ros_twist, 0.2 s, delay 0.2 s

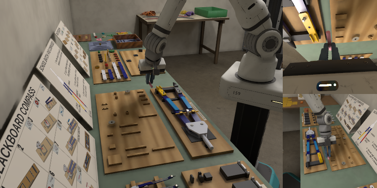R 272 -413 73, -29 -30 -91, 72 -69 0, 9. Base. Camera 1147 132 511, -74 -50 -44, -55 83 -1

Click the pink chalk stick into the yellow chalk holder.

twist: {linear: {x: -0.048, y: 0.017, z: -0.031}, angular: {x: 0.00, y: 0.04, z: 0.06}}
gripper: {position: 0.000}
cmd_vel: {linear: {x: 0.000, y: 0.000}, angular: {z: 0.00}}
